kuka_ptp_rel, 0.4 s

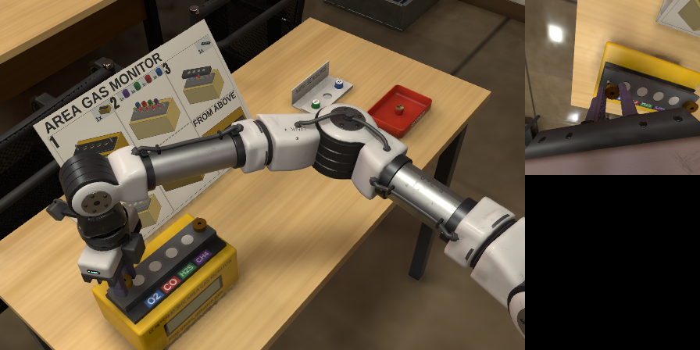R joints 12 95 -83 77 93 -98 -142, 781 267 156, 1 1 -100, 45 -89 0, 23. Torso joints 612. Base. Camera 276 502 925, 45 -51 -73, -77 -63 -4

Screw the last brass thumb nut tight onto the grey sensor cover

PTP_REL {A1 0.46, A2 -0.02, A3 0.23, A4 1.03, A5 0.14, A6 -0.12, A7 -12.89}
GRIP(12.4)
